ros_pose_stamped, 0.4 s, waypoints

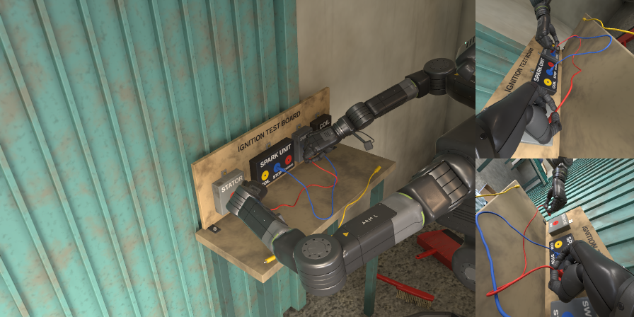R 546 109 97, 46 19 -87, 14 95 28, 0, tips 17 37 106, 19 53 108, 6 45 62, -10 43 56, -22 41 51. L 517 386 79, 49 -9 -87, -34 89 -29, 0, tips 17 -36 107, 19 -54 109, 6 -45 63, -10 -43 56, -22 -42 51. Base. Camera -371 1053 925, 70 -50 -52, -63 -77 -10
right_pose: {position: {x: 0.5464, y: 0.1087, z: 0.0970}, orientation: {x: 0.103, y: 0.961, z: 0.121, w: 0.225}}
right_gripper: {position: 0.0000}
right_thumb: {thumb_x: 0.0167, thumb_y: 0.0373, thumb_z: 0.1063}
right_index: {index_x: 0.0189, index_y: 0.0527, index_z: 0.1084}
right_middle: {middle_x: 0.0064, middle_y: 0.0447, middle_z: 0.0624}
right_ring: {ring_x: -0.0099, ring_y: 0.0427, ring_z: 0.0563}
right_little: {little_x: -0.0216, little_y: 0.0413, little_z: 0.0512}
left_pose: {position: {x: 0.5170, y: 0.3860, z: 0.0788}, orientation: {x: -0.207, y: 0.944, z: -0.100, w: 0.237}}
left_gripper: {position: 0.0000}
left_thumb: {thumb_x: 0.0172, thumb_y: -0.0362, thumb_z: 0.1072}
left_index: {index_x: 0.0187, index_y: -0.0535, index_z: 0.1087}
left_middle: {middle_x: 0.0064, middle_y: -0.0448, middle_z: 0.0630}
left_ring: {ring_x: -0.0104, ring_y: -0.0432, ring_z: 0.0557}
left_little: {little_x: -0.0219, little_y: -0.0417, little_z: 0.0511}
base: {forward: 0.0000, left: 0.0000, turn_left: 0.000}

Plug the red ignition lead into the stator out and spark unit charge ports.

right_pose: {position: {x: 0.5530, y: 0.1264, z: 0.0830}, orientation: {x: 0.021, y: 0.962, z: 0.164, w: 0.217}}
right_gripper: {position: 0.0002}
right_thumb: {thumb_x: 0.0183, thumb_y: 0.0448, thumb_z: 0.1027}
right_index: {index_x: 0.0203, index_y: 0.0465, index_z: 0.1044}
right_middle: {middle_x: 0.0064, middle_y: 0.0437, middle_z: 0.0637}
right_ring: {ring_x: -0.0100, ring_y: 0.0430, ring_z: 0.0562}
right_little: {little_x: -0.0214, little_y: 0.0418, little_z: 0.0507}
left_pose: {position: {x: 0.5257, y: 0.3841, z: 0.0768}, orientation: {x: -0.121, y: 0.955, z: -0.142, w: 0.233}}
left_gripper: {position: 0.0005}
left_thumb: {thumb_x: 0.0181, thumb_y: -0.0432, thumb_z: 0.1031}
left_index: {index_x: 0.0197, index_y: -0.0474, index_z: 0.1048}
left_middle: {middle_x: 0.0064, middle_y: -0.0449, middle_z: 0.0631}
left_ring: {ring_x: -0.0106, ring_y: -0.0429, ring_z: 0.0557}
left_little: {little_x: -0.0213, little_y: -0.0410, little_z: 0.0513}
